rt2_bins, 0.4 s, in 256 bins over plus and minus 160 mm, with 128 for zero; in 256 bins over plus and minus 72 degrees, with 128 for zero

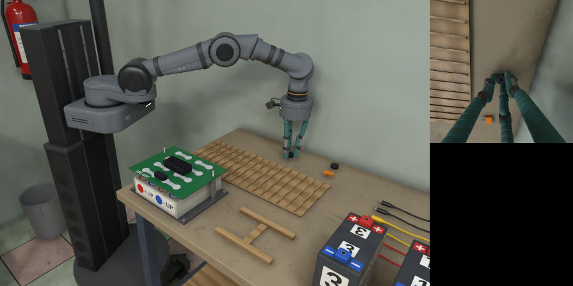R 694 142 11, 0 0 -100, -51 86 0, 24. Base. Camera 816 -867 563, -33 82 -46, 93 37 0

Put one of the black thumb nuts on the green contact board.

0 122 124 152 128 128 132 227 128 128 128
